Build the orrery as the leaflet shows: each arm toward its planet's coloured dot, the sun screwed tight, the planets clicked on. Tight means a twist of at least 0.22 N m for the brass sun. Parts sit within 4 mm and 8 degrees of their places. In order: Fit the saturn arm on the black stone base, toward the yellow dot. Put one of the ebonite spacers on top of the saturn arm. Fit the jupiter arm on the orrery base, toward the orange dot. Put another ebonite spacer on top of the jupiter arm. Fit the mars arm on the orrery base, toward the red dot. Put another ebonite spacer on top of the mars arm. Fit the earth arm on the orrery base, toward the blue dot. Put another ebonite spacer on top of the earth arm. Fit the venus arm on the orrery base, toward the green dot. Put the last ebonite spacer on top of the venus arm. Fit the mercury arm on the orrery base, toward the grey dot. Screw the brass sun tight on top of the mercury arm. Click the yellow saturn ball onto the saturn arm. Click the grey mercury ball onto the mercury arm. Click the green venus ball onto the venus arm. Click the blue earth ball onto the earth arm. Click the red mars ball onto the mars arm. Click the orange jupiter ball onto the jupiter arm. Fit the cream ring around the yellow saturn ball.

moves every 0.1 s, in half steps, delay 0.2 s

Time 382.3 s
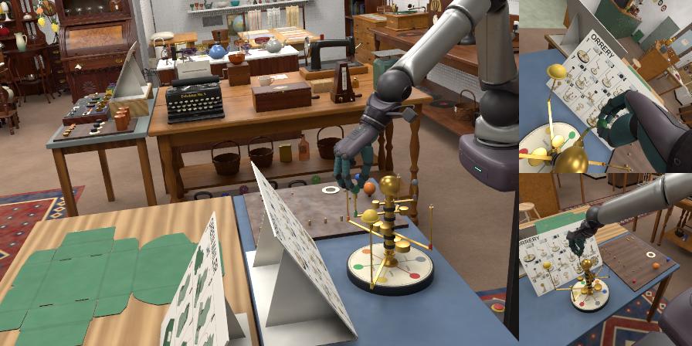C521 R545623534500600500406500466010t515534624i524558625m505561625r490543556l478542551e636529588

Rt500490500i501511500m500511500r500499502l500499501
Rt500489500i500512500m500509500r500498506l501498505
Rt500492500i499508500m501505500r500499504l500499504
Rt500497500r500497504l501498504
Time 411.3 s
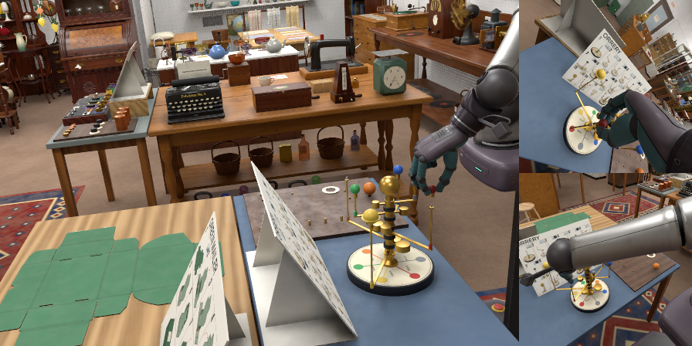C521 R582619511499598517400500497012t516533624i524560625m506559625r490542558l478541552e661533570

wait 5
R502504502504500502500
R502508500506500504500
R502512500510500505500
R502514500510500505500
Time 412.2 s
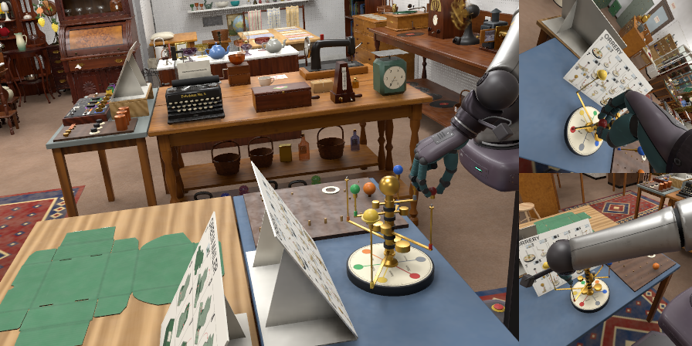C521 R582619511499598518400499497012t516533624i524560625m506559625r490542558l478541552e661533569

R502516502
R502516502
R500516502502500502500
R500516502
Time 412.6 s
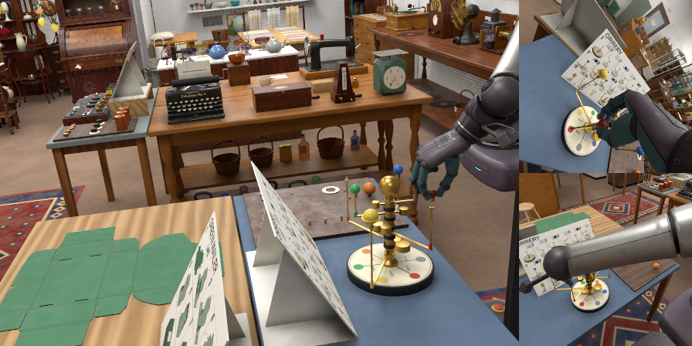C521 R582621511496597523400497497012t516533624i524560625m506559625r490542558l478541552e662535566

hold
hold
hold
hold
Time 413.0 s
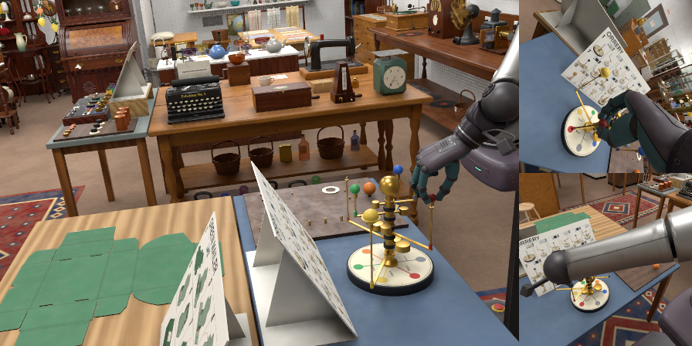C521 R582623511496597523400496497012t516533624i524560625m506559625r490542558l478541552e662536565

R502504502
hold
R502506502
hold
hold
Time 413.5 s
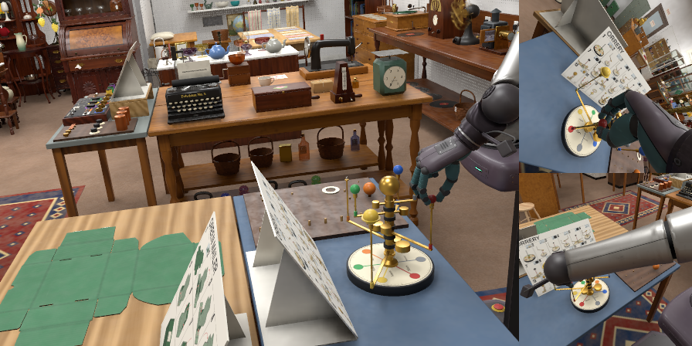C521 R582624511496597523400496497012t516533624i524560625m506559625r490542558l478541552e662536565

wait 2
Rt500503499i500499500m500498499
Rt501500500i500499500m500499500
Rt500498500i500502500m500502500
R500500502t500496500i500504500m500504500
hold
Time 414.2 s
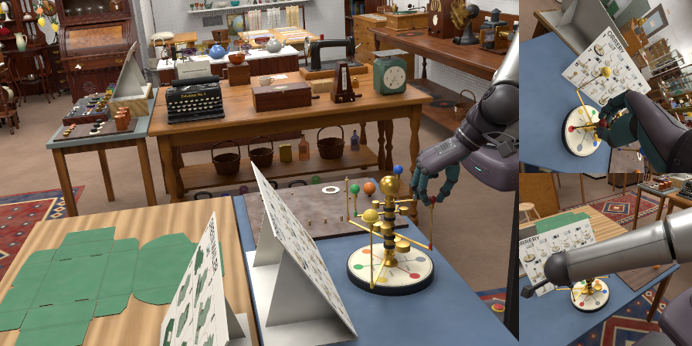C521 R582624511496597523400496497013t516532624i524560625m507560626r490542558l478541552e662536565

Rt500498500i500502500m500504500
Ri500501500r500499504l500498502
Ri500501500l501498503
R502500504496500498500t499500500l500499505
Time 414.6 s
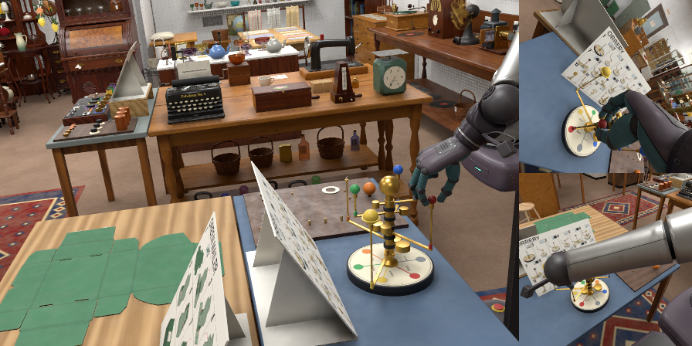C521 R582624511496597523400496497021t516528624i524564625m507565626r490541558l478540553e662536565

R502500506488500497500i500501500r500500502
R501498508478500496500r500500502l500500503
R501496508470500494500r500500502
R501496508468500494500r500500502l501500502
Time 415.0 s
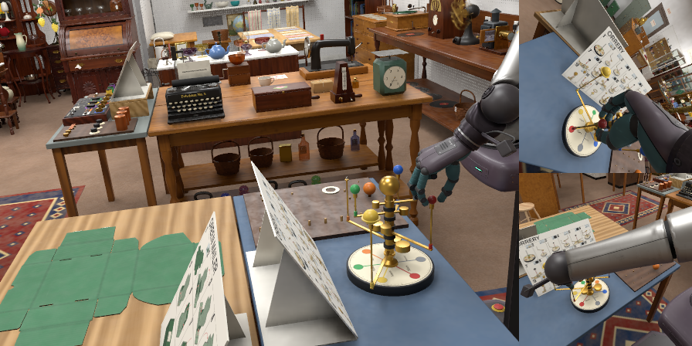C521 R582624511497598520400497497022t515528624i524565625m507565626r490541562l478539557e662534567

R501496508470500496500r500500502
R500498506478500498500r500500502
hold
hold
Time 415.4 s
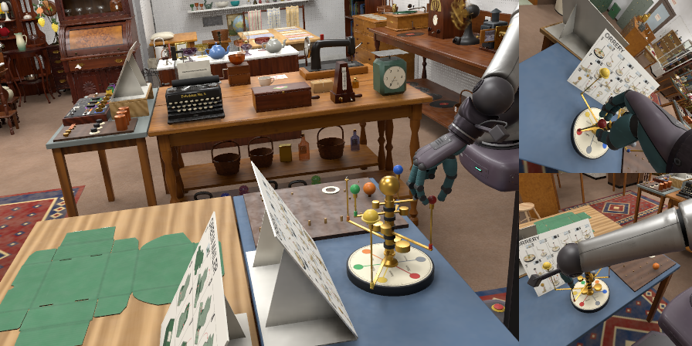C521 R582623511499600504400500497022t515528624i524565625m507565626r490541565l479539559e661531573

hold
hold
Rt500505500i500496500m500494500
hold
Ri500496500
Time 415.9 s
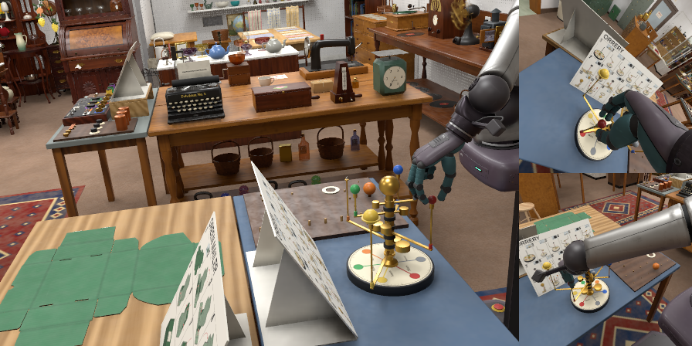C521 R582623511500600500400500497020t515529624i524564625m507564626r490541566l479539559e661530574

Rt500504500i500496500m500494499
Rt500499500i500496500m500499499
Ri500495500
Rt500506499i499499500m500497499
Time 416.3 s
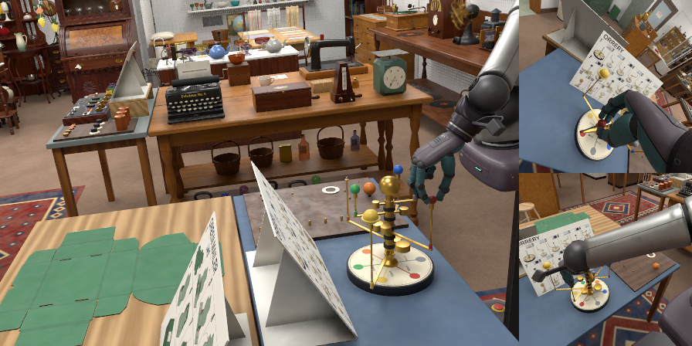C521 R582623511500600500400500497013t515532625i524560625m507559626r490541566l479539559e661530574

Rt501515496i499497499m499493498r500500498l500500498
Rt502519494i498495497m499491497r500500497
R502508502i499493497l501500497
R500514502t502517494i498492497m500491496r500500497
